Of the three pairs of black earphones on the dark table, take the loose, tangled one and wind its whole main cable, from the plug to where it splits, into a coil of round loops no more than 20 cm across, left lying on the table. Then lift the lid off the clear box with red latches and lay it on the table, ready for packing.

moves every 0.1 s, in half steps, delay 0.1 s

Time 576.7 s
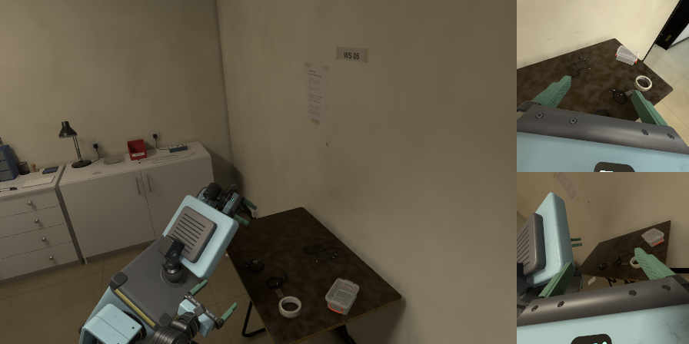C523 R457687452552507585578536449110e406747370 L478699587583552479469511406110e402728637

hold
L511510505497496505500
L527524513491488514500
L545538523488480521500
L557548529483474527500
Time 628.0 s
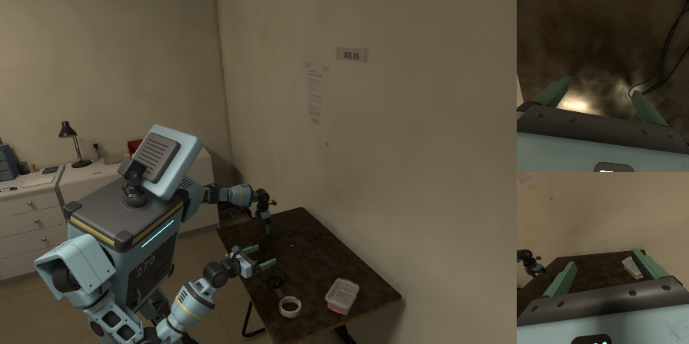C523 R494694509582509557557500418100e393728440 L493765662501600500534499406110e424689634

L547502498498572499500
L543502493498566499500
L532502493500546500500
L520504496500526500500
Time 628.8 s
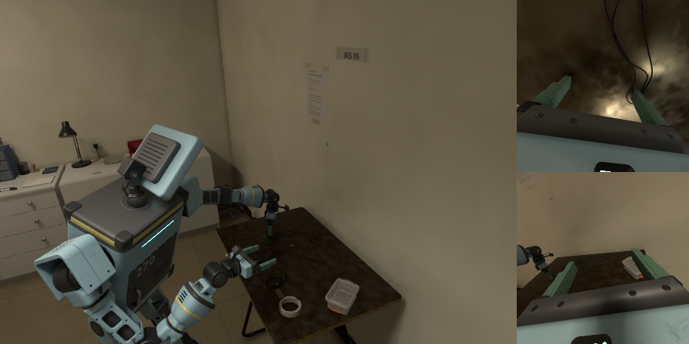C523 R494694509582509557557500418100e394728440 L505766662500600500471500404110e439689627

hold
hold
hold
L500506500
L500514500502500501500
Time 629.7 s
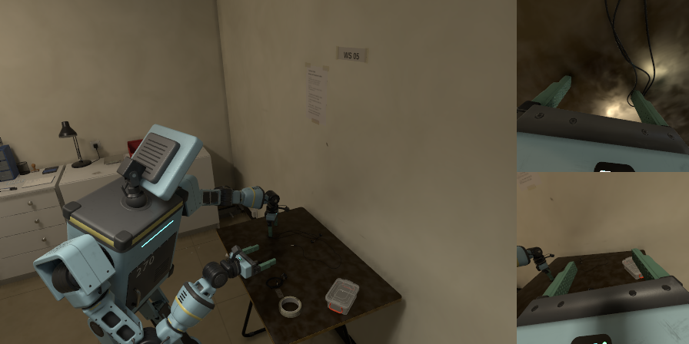C523 R494694509582509557557500418100e393728440 L505768662501600500471501404110e441690626

L486512496500508500500
L471512496499516502500
L450510494501526503500
L434510491501532503500
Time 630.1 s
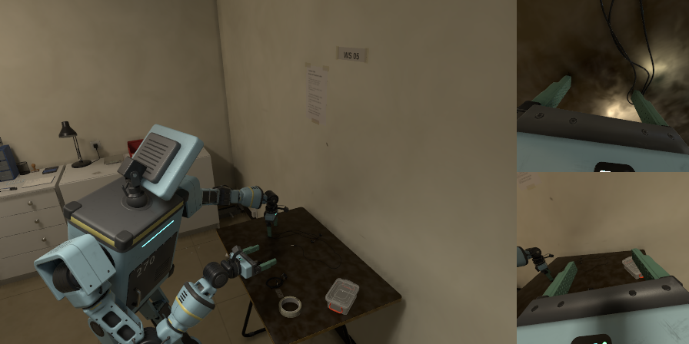C523 R494695509582509557557500418100e393728440 L504768661501600500466501406110e437690629

L425510490501538503500
L430510490501542503500
L450508494500556504500
L473510501501572503500
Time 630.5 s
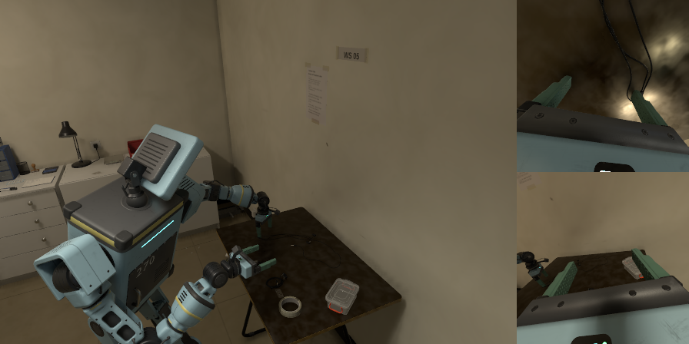C523 R494694509582509557557500418100e393728440 L491769658501600499443500418109e422684636

L491510500501580503500
L492510503503582503500
L495510502499582502500
L495510502499584502500
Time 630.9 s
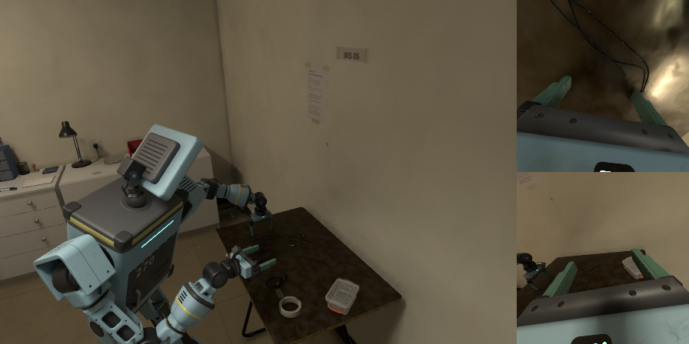C523 R494694509582509557557500418100e393728440 L488769658501600500408501460110e420682638

L495510502501584503500
L496508505501584503500
L496508500499584502500
L495510496498584504500
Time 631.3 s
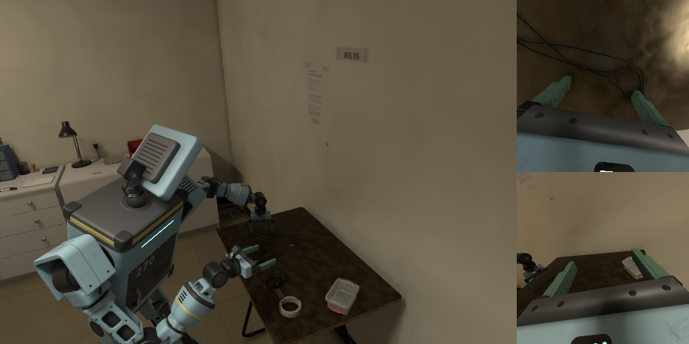C523 R494694509582509557557500418100e393728440 L488769659501600501402501518110e421680638

L496508498501584503500
L494508495498582504500
L492508494500576504500
L495508497501564503500
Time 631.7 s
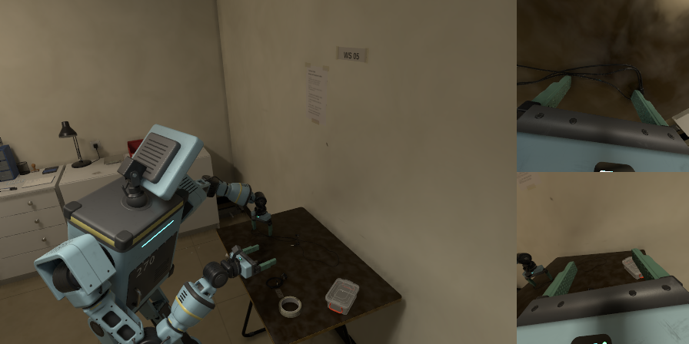C523 R494694509582509557557500418100e393728440 L489769658502600500428501569110e421679638

L492508498500542504500
hold
L492508498
hold
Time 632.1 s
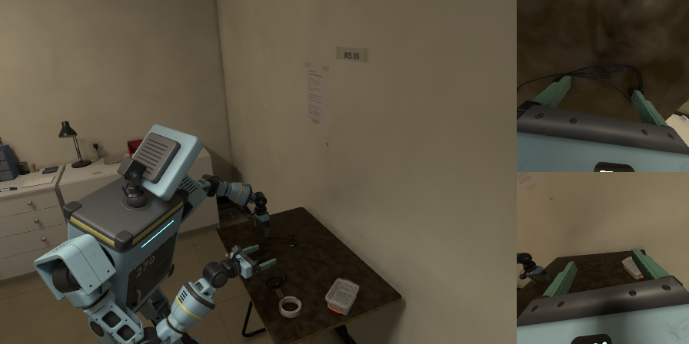C523 R494694509582509557557500418100e393728440 L489769658502600500452501588110e422679638

hold
hold
L492508498501504503500
L492508498501514503500
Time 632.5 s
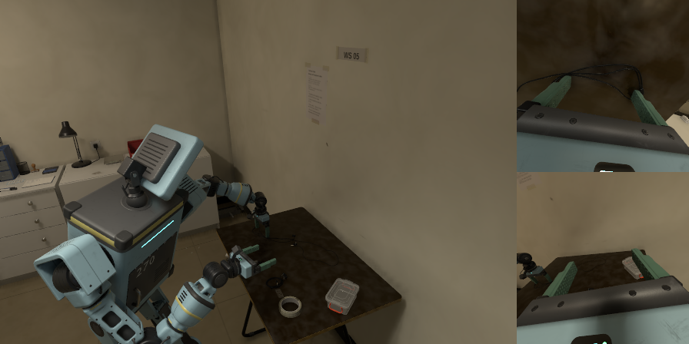C523 R494694509582509557557500418100e394728440 L489769658502600500452501588110e422679638

L492508498501524503500
L492508498500526504500
L493508501501522503500
L496508500501516503500
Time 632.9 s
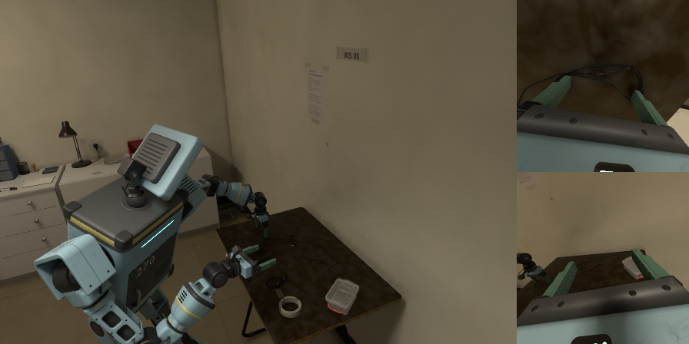C523 R494694509582509557557500418100e394728440 L489769658501600499463501593110e422678639

hold
L491508500
hold
hold
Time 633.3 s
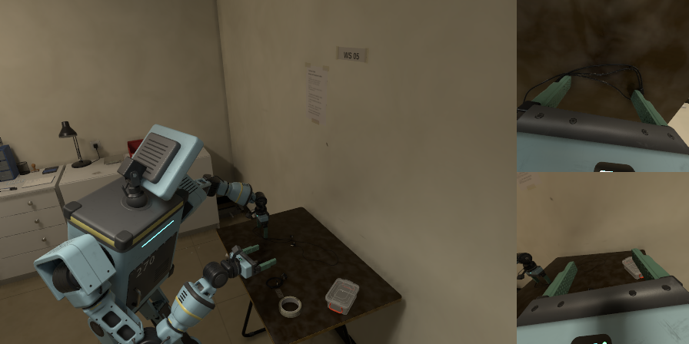C523 R494694509582509557557500418100e394728440 L489769658501600499468501595110e423678639

L496494500501500503490
L494486499502500505500
L498480499503492503500
L500482500504478502500
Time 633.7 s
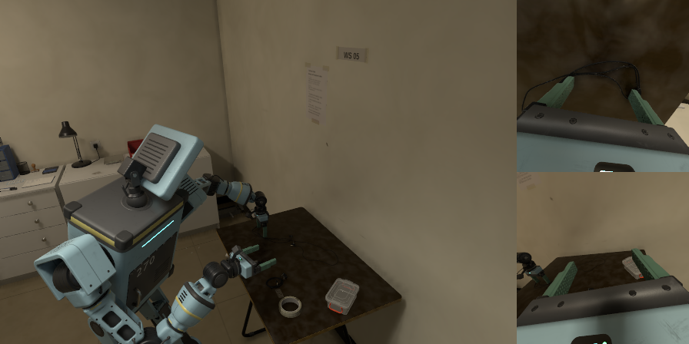C523 R494694509582509557557500418100e394728440 L488768658500600500468500595100e422677639

L500490500503442499500
L500496500503408499500
L500500500503394499500
L500500500501392498500
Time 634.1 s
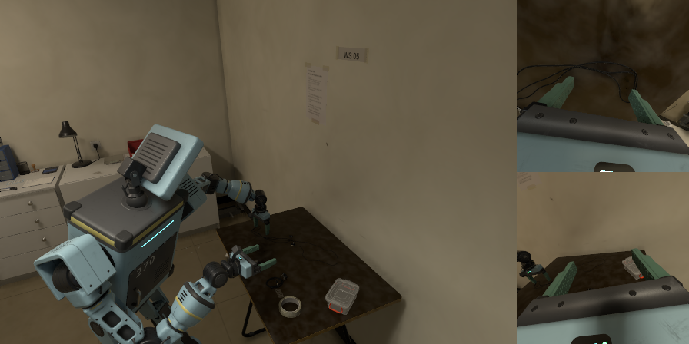C523 R494694509582509557557500418100e394728440 L488765658499600501433498574100e422675639

L500500500501392498500
L500500500503392499500
L501502498503392499500e496508498
L501502498503390497500
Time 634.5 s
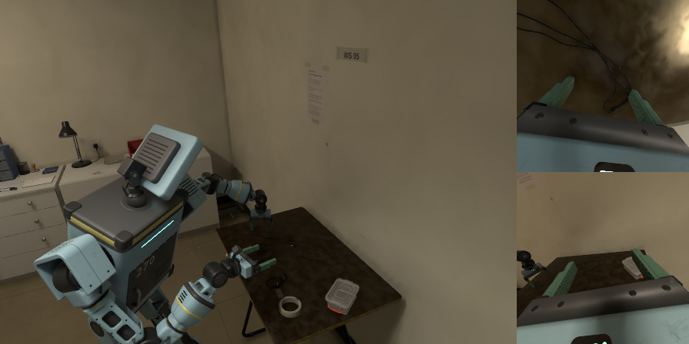C523 R494694509582509557557500418100e394728440 L488765658498600501400498502100e422676639

L500500500503390497500
L498500499501392498500
L498502499501392498500
L500500500503390499500
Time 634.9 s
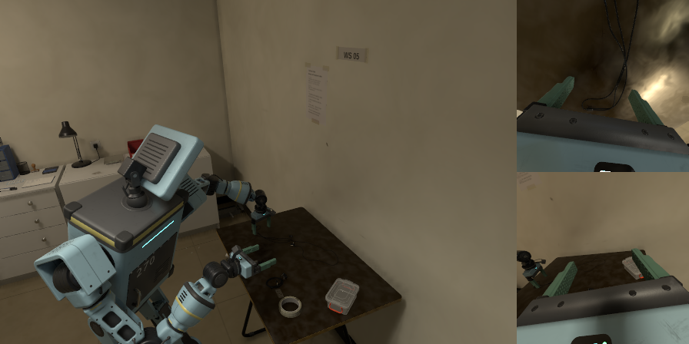C523 R494694509582509557557500418100e394728441 L488765658499600501431500428100e421677639

L500500500503390499500
L501500498503392499500e493510497
L501500498503392499500
L501500498503390499500
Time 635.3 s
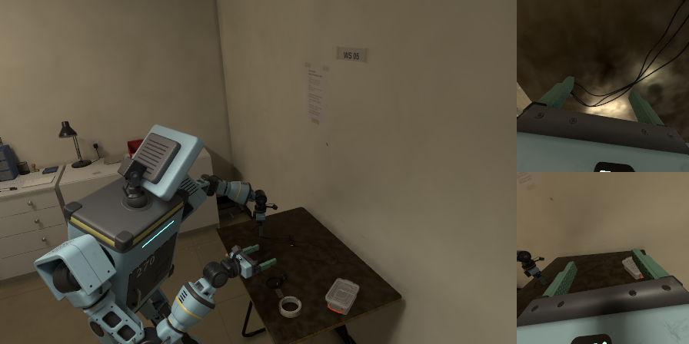C523 R494694509582509557557500418100e394728441 L488765658499600501505501400100e420679639

L500502500503390497500
L500502500503390497500
L500500500503392499500
L501500498503392499500e495514496
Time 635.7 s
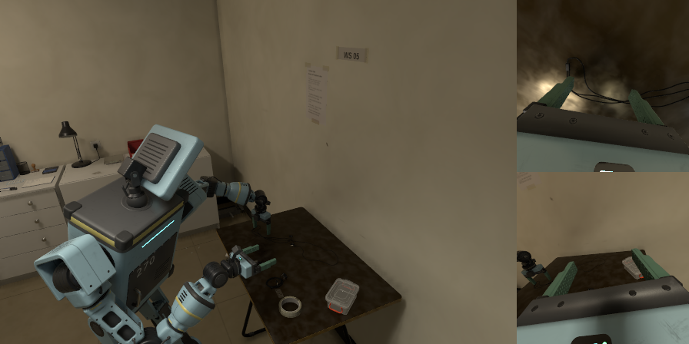C523 R494694509582509557557500418100e394728441 L488765658499600501577501436100e420680639

L499500497503390499500
L501500498501390498500
L500500500503392499500
L498502499503392499500
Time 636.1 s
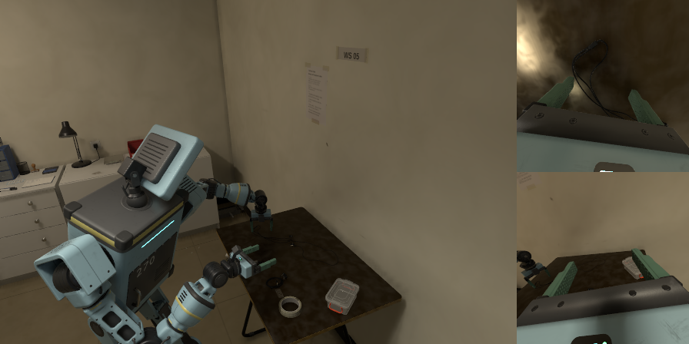C523 R494694509582509557557500418100e394728441 L488765657499600501599501513100e419683638

L499502497503390499500
L498502499503390499500
L500500500503392499500e494520493
L501500498503396499500
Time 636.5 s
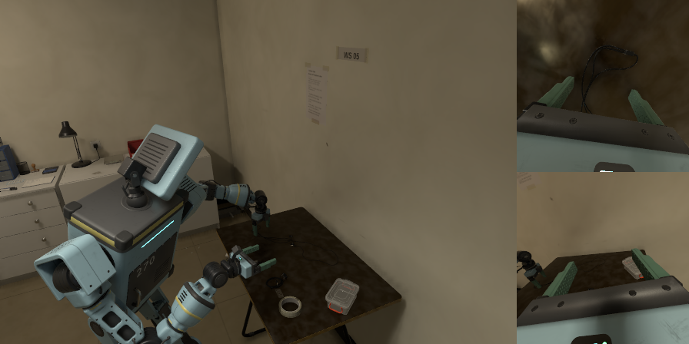C523 R494694509582509557557500418100e394728441 L488765657499600501558500581100e418685637

L501500498503424499500
L502500501501454498500
L498502499500470500500
L500500500500474500500e495538482
